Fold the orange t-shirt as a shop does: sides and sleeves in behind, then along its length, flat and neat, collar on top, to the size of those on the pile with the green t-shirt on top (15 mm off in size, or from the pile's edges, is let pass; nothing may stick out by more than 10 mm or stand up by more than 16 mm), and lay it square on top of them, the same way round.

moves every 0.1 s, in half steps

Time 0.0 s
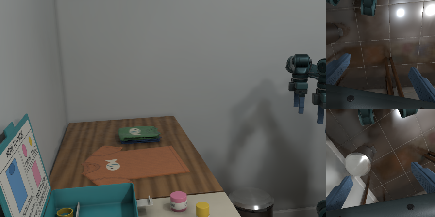C514 R648612653499600500483500401110e669572724 L640607564501600500483500401110e684547504

hold
R500496500 L500496500
R500484500e500484500 L500484500e500484500
R500470500e500468500 L500470500e500468500
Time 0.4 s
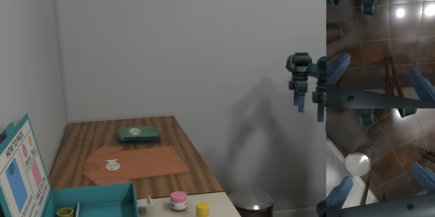C514 R648609653499600500483500401110e669570724 L640604564501600500483500401110e684545504

R500458500e500458500 L500456500e500458500
R500448500e501454498 L500448500e502456501
R500448500e501454498 L500448500e502456501
R500456500e500458500 L500456500e500458500
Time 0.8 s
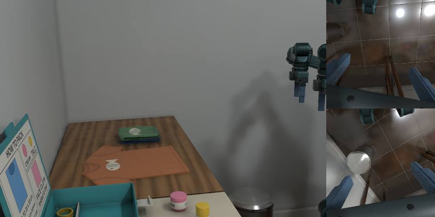C514 R648598653499600500483499401110e669561724 L640593564501600500483500401110e684536504

R500462500e500460500 L500462500e500458500
R500460500e500460500 L500462500e500458500
R500458500e500458500 L500458500e500458500
R500458500e500458500 L500456500e500458500
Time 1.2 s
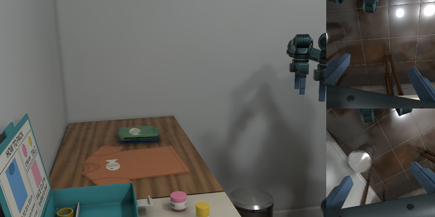C514 R648589653499600500483500401110e669552724 L640584564501600500483500401110e684527504

R500460500e500460500 L500460500e500460500
R500464500e500462500 L500466500e498462499
R500474500e499466502 L500476500e496464499
L500490500
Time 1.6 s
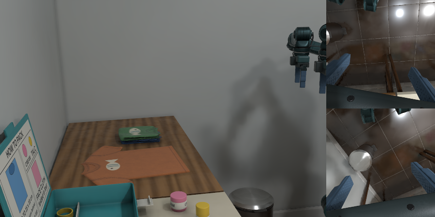C514 R648583653499600500483500401110e669543724 L640578564500600500483500401110e684518504

hold
hold
hold
hold
L500498500 B501500500
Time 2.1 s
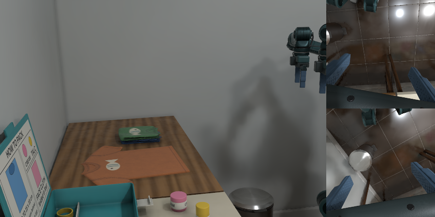C514 R648583653499600500483500401110e669543724 L640578564501600500483500401110e684518504

B509502499
B523504496
B538506493
B549508492
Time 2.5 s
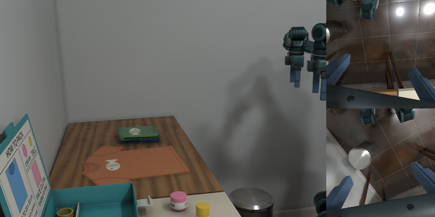C514 R640583654499600500482500402110e661543725 L631578565500600500482500402110e674518504

B553509492
B550508492
B542507493
B529505495
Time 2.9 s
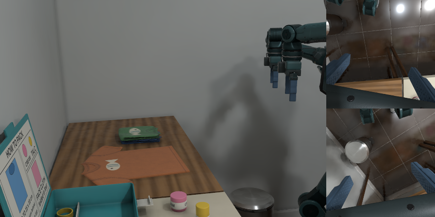C514 R619583656500600500480500402110e642543726 L607578568501600500480500402110e650518506

B513502498
hold
B499500500
hold
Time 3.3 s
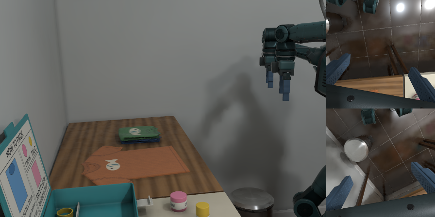C514 R616583657499600500480500402110e639543727 L604578568500600500480500402110e646518506

B503501499
B505501499
B506501499
B506501499
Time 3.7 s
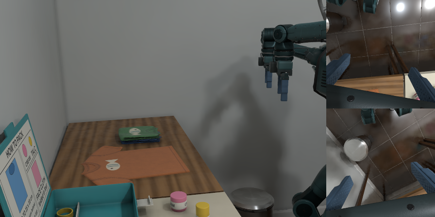C514 R614583657499600500479500402110e638543727 L602578568501600500479500402110e644518506

B507501499
B507501499
B508501499
B508502499
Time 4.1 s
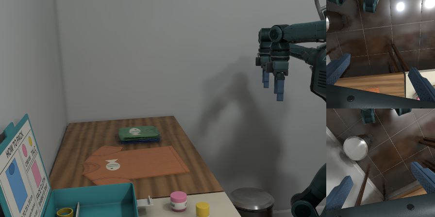C514 R611583657499600500479500402110e635543727 L599578569501600500479500402110e640518506

B509502498
B509502498
B510501498
B510501499
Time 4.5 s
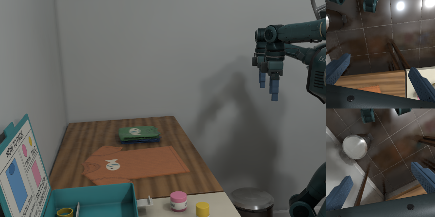C514 R607583658499600500479500402110e632543728 L595578569501600500479500402110e636518507

B511502499
B511502498
B511502498
B510502498
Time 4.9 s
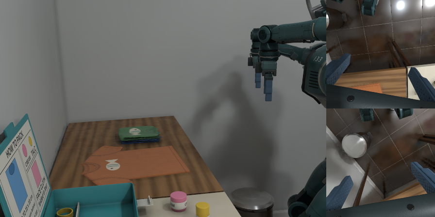C514 R603583658499600500478500402110e627543728 L590578570501600500478500402110e630518507

B510502498
B510502498
B511502499
B510501499
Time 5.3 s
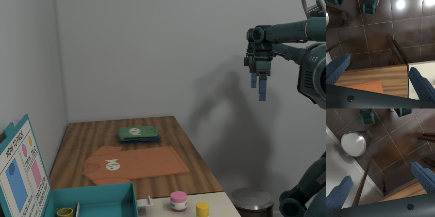C514 R598583659499600500478500403110e623543729 L585578571501600500478500403110e625518508

B510501498
B509502498
B508502499
B507501499
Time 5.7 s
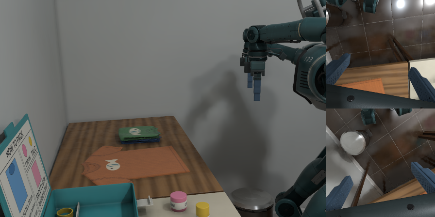C514 R594583660499600500477500403110e620543729 L581578571501600500477500403110e621518508

B507501499
B507501499
B506501499
B505501499
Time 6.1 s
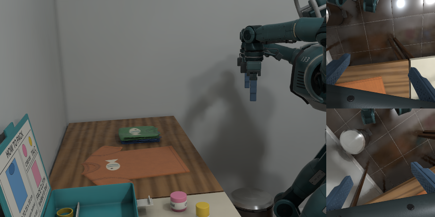C514 R592583660499600500477500403110e617543730 L578578572501600500477500403110e618518509

B504501499
B503500499
B502500500
hold
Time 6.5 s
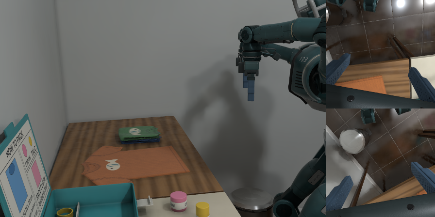C514 R590583660499600500477500403110e616543730 L576578572501600500477500403110e616518509

hold
hold
hold
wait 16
B501504500
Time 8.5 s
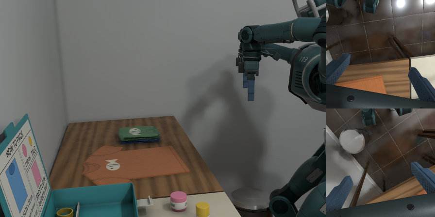C514 R590583660499600500477500403110e616543730 L576578572501600500477500403110e616518509

B502511499
B503519499
B505525499
B506529499
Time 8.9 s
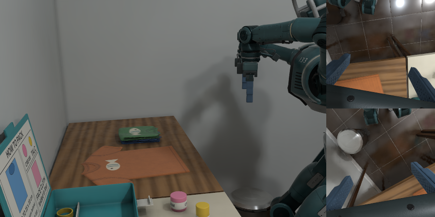C514 R588583654499600500476499403110e613543723 L573578566500600500477500403110e613518502

B505528499
B504524499
B503518499
B502510499
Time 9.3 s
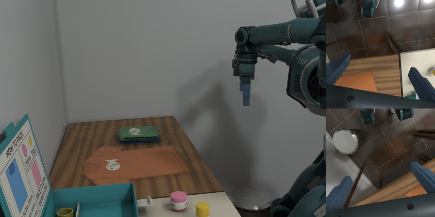C514 R583583644499600500476500403110e609543714 L569578556501600500476500403110e608518493

B504503499
B513502498
B526506497
B538511495
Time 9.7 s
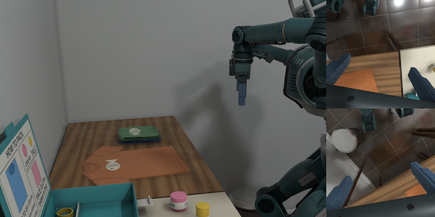C514 R578583644499600500476499403110e604543713 L563577556500600500476500403110e602518492

B548514494
B555515493
B560516493
B561517492
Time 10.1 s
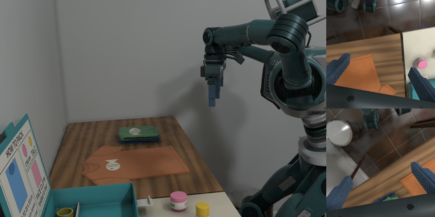C514 R555583645499600500474500404110e582543714 L538578558500600500474500404110e576518493

B560516492
B555515493
B547513494
B538511495
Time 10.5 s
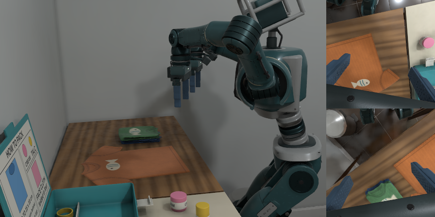C514 R530583647500600500472500404110e560543715 L511578560501600500472500404110e548518495

B527507497
B514504499
hold
hold
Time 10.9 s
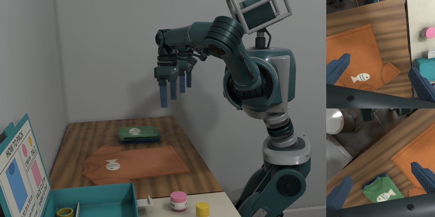C514 R523583648500600500471500404110e552543715 L503578561501600500471500404110e539518495

hold
hold
hold
hold
